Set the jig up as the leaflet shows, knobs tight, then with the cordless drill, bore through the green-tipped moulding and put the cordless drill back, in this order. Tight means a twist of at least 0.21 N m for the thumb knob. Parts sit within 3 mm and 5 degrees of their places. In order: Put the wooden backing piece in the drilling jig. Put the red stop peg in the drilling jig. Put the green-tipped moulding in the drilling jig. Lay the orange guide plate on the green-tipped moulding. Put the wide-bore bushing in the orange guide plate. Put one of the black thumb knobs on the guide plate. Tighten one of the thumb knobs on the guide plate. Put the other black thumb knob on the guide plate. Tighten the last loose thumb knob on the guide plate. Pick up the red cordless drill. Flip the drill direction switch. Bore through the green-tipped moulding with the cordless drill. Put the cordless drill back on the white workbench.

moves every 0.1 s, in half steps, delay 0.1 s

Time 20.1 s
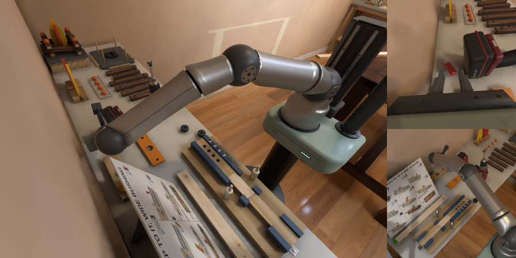C546 R430631369452563561579500562030e533556366

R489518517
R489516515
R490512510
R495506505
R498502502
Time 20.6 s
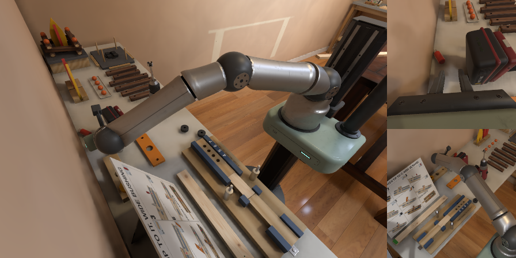C546 R426636373452563561579500562030e531561368

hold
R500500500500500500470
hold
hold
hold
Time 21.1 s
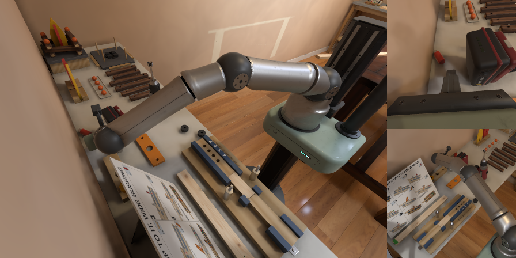C546 R426636373452563561579500562000e531561368

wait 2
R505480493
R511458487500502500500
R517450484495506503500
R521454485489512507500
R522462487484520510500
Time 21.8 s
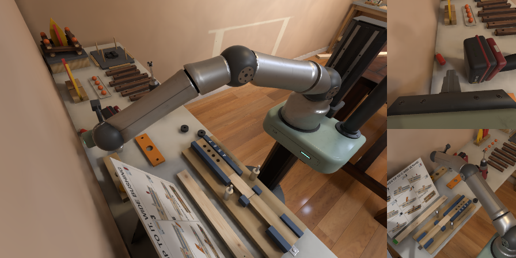C546 R428629371453564561580502560000e533555368

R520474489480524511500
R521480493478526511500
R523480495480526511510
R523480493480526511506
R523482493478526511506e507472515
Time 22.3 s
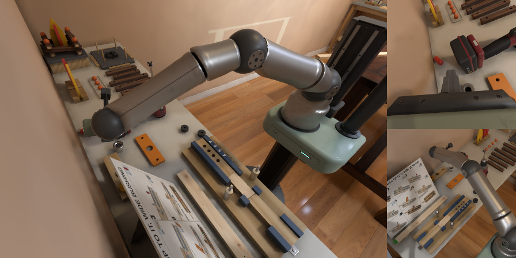C546 R435621369459570558590520539002e536547368

R525480494480528511500
R527482494479528509506
R527484492479526509500
R528484496480528511506
R528484496482528510500
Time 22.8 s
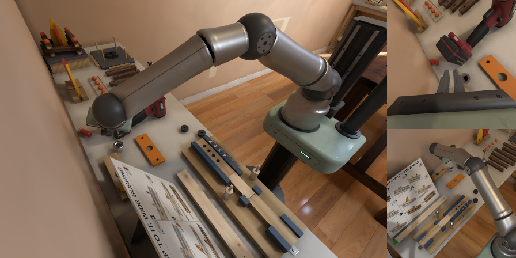C546 R442616366466578553593535509009e539539371

R530484495481528508507
R530486495481528508500
R529486493481528508507
R529486493481528508500
R528488496481528506508
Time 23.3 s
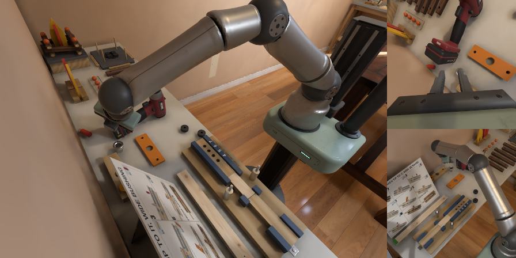C546 R450612365472584546588542477029e543530374

R528488496481528506500
R527490494481530506510
R525490494483530506500
R521490493483530506513
R519492494483530506500
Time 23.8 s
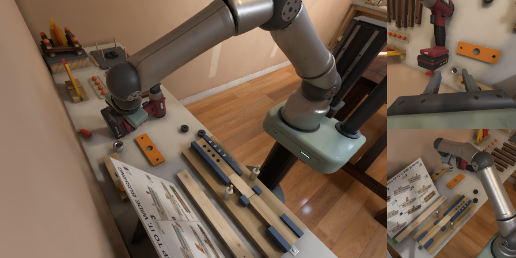C546 R458609363478590538574541446047e548523376

R515494493483530506518
R504498491482530504500
R494500491482530504519
R477506489482530504500
R464510488484530504503
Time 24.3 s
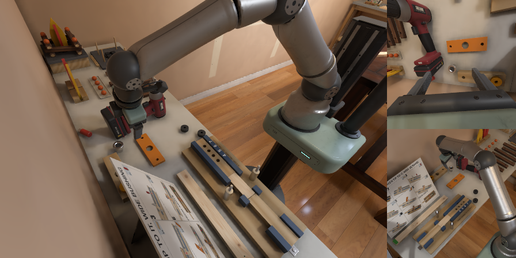C546 R460607361483594528552533421097e549521378

R457514489486532503500
R459512493486532503500
R464512494486532503500
R472510494486532503500
R478506493486532503500
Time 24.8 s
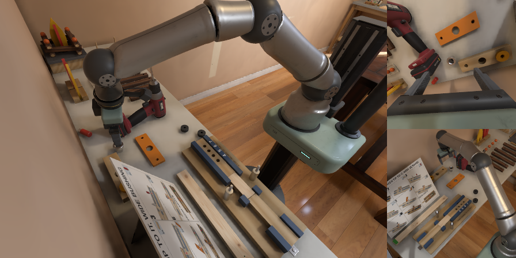C546 R450610359487597519524522405100e540533377

R484504493486532503500
R488504494488532503500
R489502496488532501500
R491500496486532501500
R495500497486532501500
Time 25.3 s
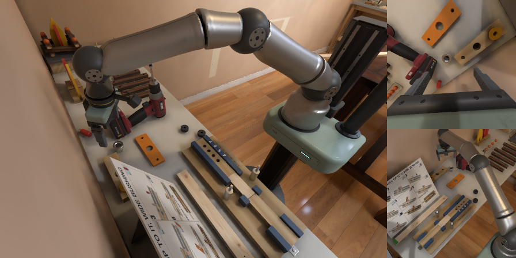C546 R445611357490599510492510401100e536540378

R497498497487532499500
R497498495487532499500
R499498494490524500500
R501498496492516500500
R500500498496510499500
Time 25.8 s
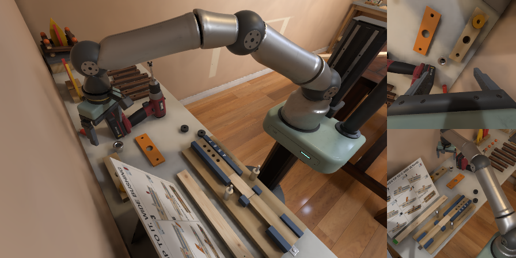C546 R444611356492600501464498407100e535541380

hold
hold
B500499500
B500492500
B500479500
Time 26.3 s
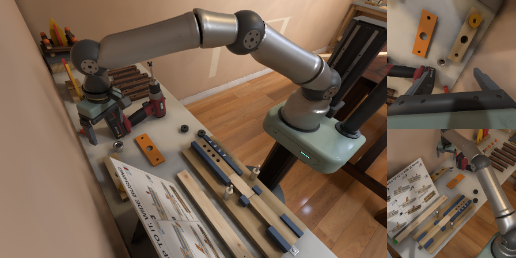C546 R444611356492600499459496409100e535541380

B500465500
B499454500
B499446500
B500442500
B499443500
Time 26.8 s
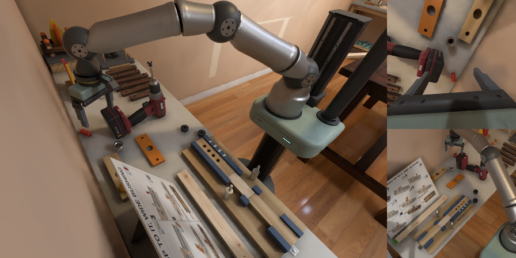C546 R430611375492600500459496409100e523541397

B499448500
B500457500
B500468500
B500482500
hold
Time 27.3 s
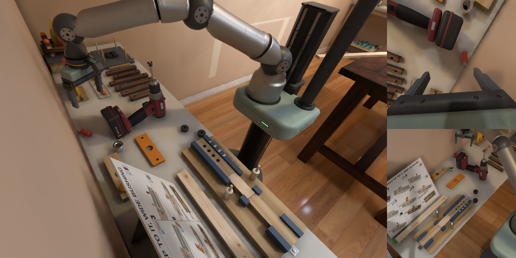C546 R415611394493600499459496409100e507541418

hold
hold
hold
hold
hold
R498522492
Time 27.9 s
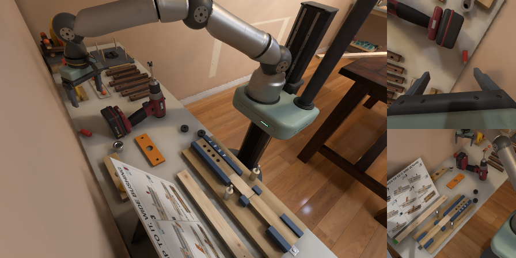C546 R416611394493600499460496409100e506541419

R497544486
R496560481
R493564479
R494566481
R495560487
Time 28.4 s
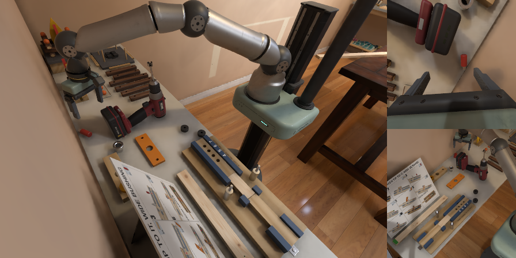C546 R415623390493600500459497409100e504548416

R498552492
R499548496
R500540498
R500530498
R500526500
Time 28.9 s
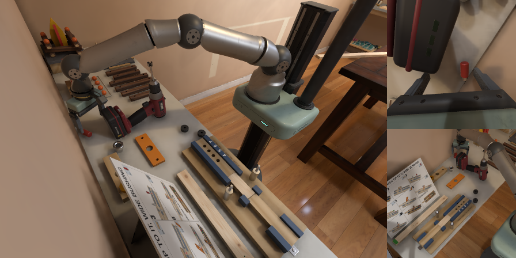C546 R414638388493600499459497409100e501555415

R500526500
R500522500
R500518500
R500512500
hold
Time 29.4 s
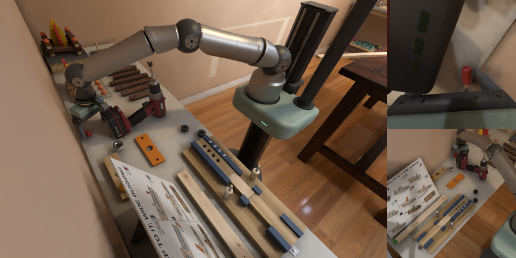C546 R414644388493600499459496409100e501558414

hold
R500500500500500500488
hold
hold
hold
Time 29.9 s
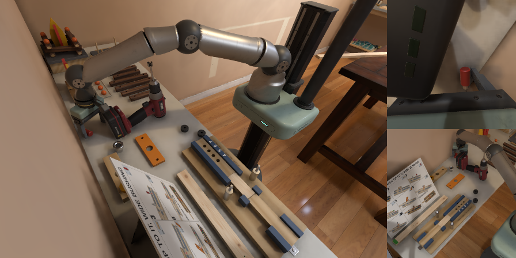C546 R414645388493600499459496409088e500559414

R500500500500500500483
hold
R500500500500500500483
hold
R500500500500500500483
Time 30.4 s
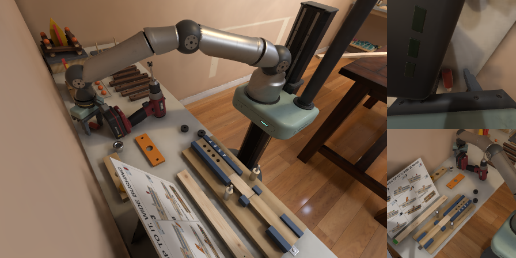C546 R414645388493600499459496409054e500559414

hold
R500500500500500502483
hold
hold
R500502500
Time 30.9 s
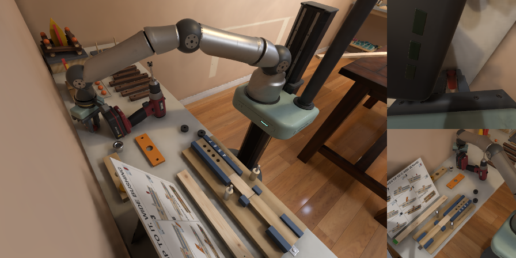C546 R414645388492600500460496409021e501558414

R500502500500500498490
R500500500500500498490
R500500500500500500490
hold
R500492500
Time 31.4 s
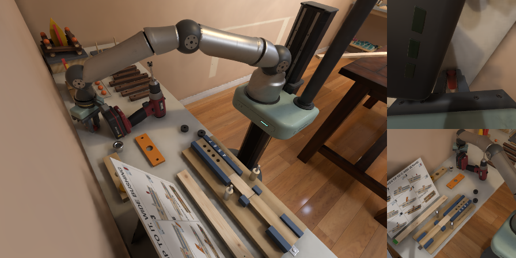C546 R414645388492600500460496409021e501559414

R498478500
R500466502
R501458504
R503450505
R504446509
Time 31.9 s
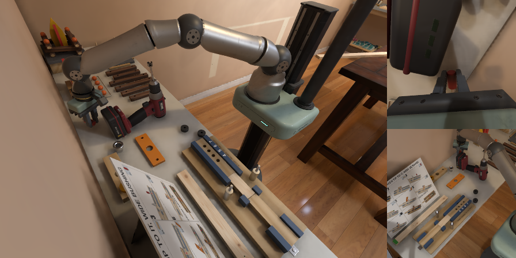C546 R414637389492600499460496409021e502555415

R505450511
R504460509
R503474505
R501488504
hold
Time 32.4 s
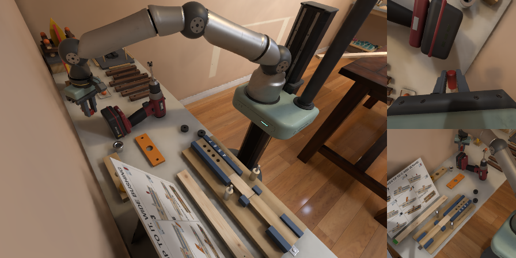C546 R415626391492600499460496409021e504547416

hold
hold
R502474502
R507448503
R526434498492504494500
R546434487487510487500
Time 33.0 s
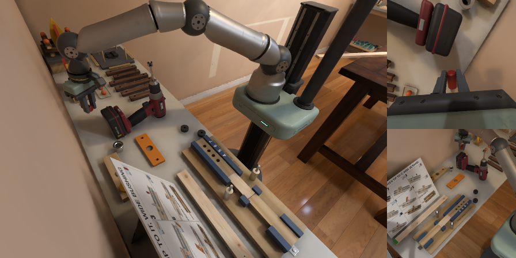C546 R416620391492600499460496409021e505544417

R566438475482516484500
R582448463479518480500
R592454461476518477500
R595458460474518477500
R600462461475516479500e544438533
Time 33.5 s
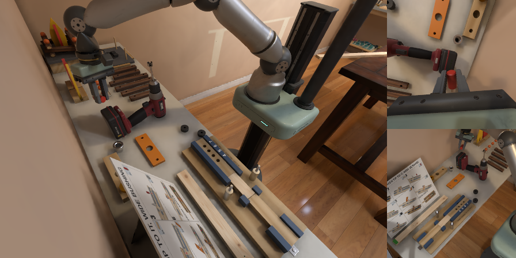C546 R435605384507598482446489417021e515526422

R602468460477516479500
R602476462476516477500
R605482464474516477500
R605488466474516477500
R605494468474516477500
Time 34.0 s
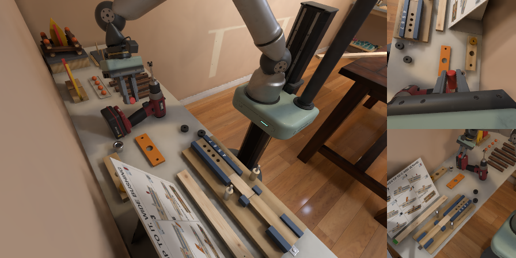C546 R463597374521588458430483430021e528510430

R604504472474516477500
R603512474474514477500
R601520475474514477500
R599528477474514477500
R596536480474514477500
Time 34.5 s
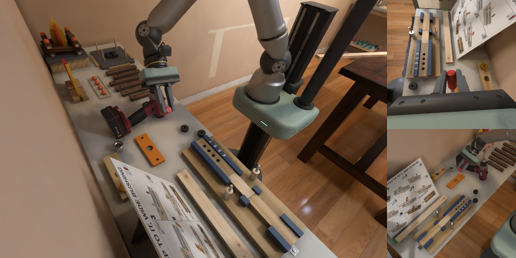C546 R492599366530570435418485446021e539503437

R590542481474514477500
R584550483474512477500e458530532
R581554486474512477500
R573556487474512475500
R565554487477512479500
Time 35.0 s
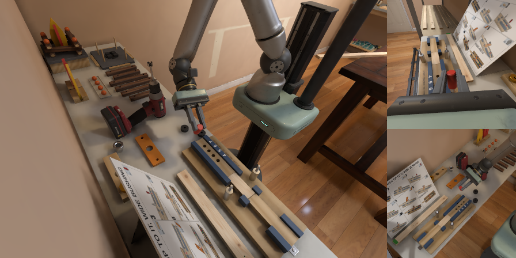C546 R517611361533544416409492460021e531508444

R543552490484508485500
R522546497492502494500
R508528498497500497500
R502508500
hold
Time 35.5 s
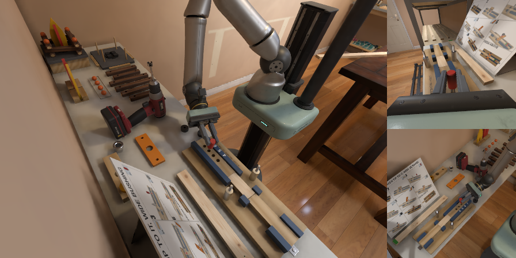C546 R527623359532528410406499466021e515525449

hold
R500506500
R500514500500500502500
R498514500
R500510500
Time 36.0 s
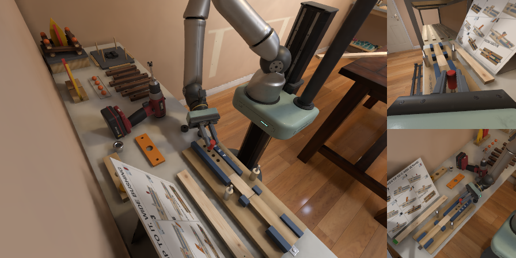C546 R527625359532528410406499466021e514526449

R500506500
R500502498
R500502498
R500502498496500499500
R499502504487500495500
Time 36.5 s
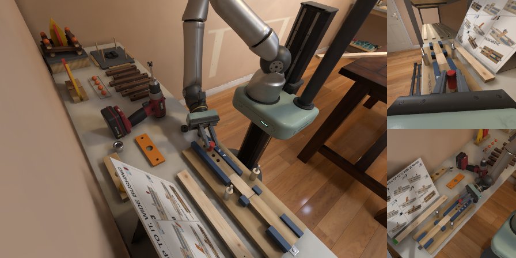C546 R527627359532529410406499466021e513527449

R497502507482500492500
R497504507480500492500
R500508508482500494500
R499510506487500495500
R499508504491500498500
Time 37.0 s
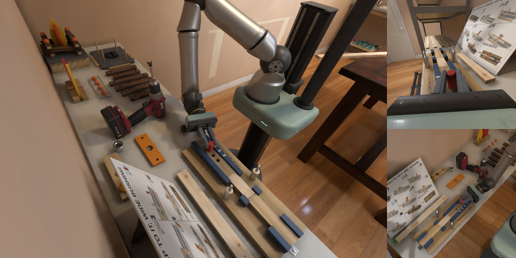C546 R527628361533513407406499466021e507538454

R500508502496500499500
R500508500
hold
hold
R500504500502500500511
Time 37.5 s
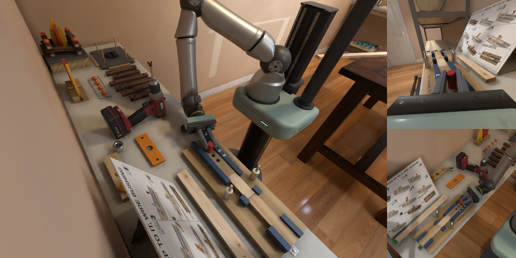C546 R527629361533508406406499466021e504543455

hold
hold
hold
R500486500
R500464500
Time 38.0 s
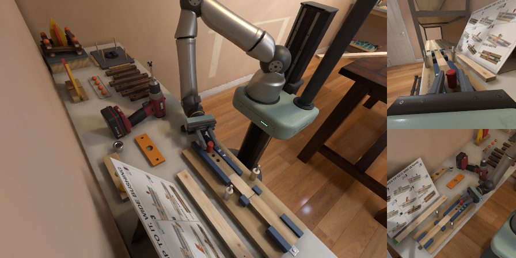C546 R527630361534508406406499466032e504543455

R502452491502496500500
R507450478504488501500
R511460457511480502507
R508478437517476502500
R500490420520476506508
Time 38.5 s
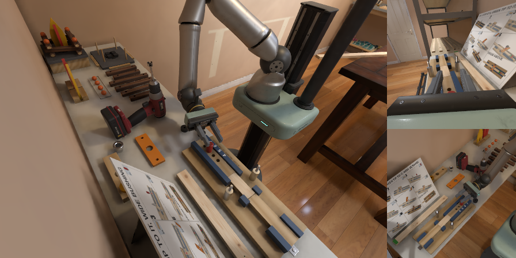C546 R528618354544514411410501456039e511530449

R491492414523478509500
R480492412525482511507
R470492413525486513500
R470496415526490515506
R474502416526492517500
